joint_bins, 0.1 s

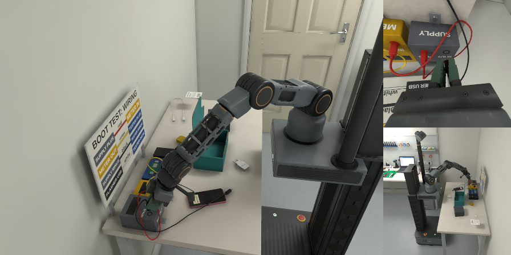R joints -41 62 65 -24 28 42, 588 416 930, 47 16 -87, -32 95 0, 11. Torso joints 583. Base. Camera 306 1020 1682, 18 -81 -56, -98 -19 -4

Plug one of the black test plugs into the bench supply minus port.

128 129 127 131 128 126 0 128 128 128 128
